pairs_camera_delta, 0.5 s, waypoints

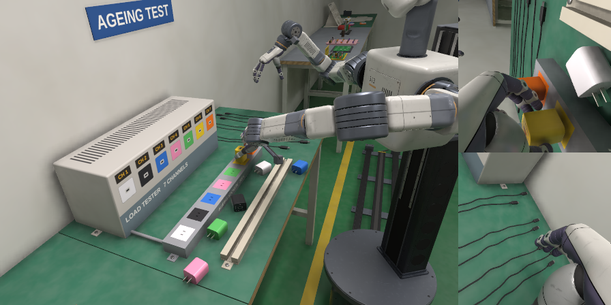R 180 -334 1395, 7 87 49, -99 14 -10, 96, tips 15 -12 123, 21 106 124, 4 106 125, -13 107 122, -28 104 102. L 48 -1 1098, -53 48 70, -54 45 -71, 42, tips 14 -17 124, 23 -74 125, 6 -74 125, -10 -43 56, -22 -42 51. Base. Camera 608, -7 -87 -49

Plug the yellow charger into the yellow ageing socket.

R: position x=+0 y=+0 z=+0 | L: position x=-4 y=-35 z=-19 rotation rx=-9.0 ry=+7.3 rz=-11.6 grip=+6 thumb thumb_x=+1 thumb_y=+2 thumb_z=+0 index index_x=+0 index_y=-4 index_z=+0 middle middle_x=+0 middle_y=-4 middle_z=+0 ring ring_x=+0 ring_y=+2 ring_z=+7 little little_x=+1 little_y=+3 little_z=+8 | base forward=+0 left=+0 turn_left=+0.0
